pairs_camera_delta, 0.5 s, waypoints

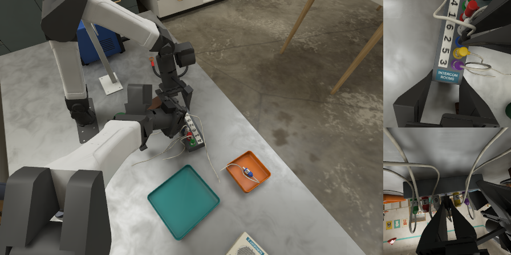R -30 -7 651, 68 -14 72, -60 -66 45, 13. L -41 -56 715, 15 79 60, -92 34 -21, 60. Camera 606, -1 -53 -85

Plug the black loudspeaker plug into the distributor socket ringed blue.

R: position x=+0 y=+2 z=+4 rotation rx=+0.0 ry=+1.0 rz=-0.4 grip=-10 | L: position x=+0 y=-1 z=-1 rotation rx=+0.6 ry=+0.0 rz=+0.3 grip=-10
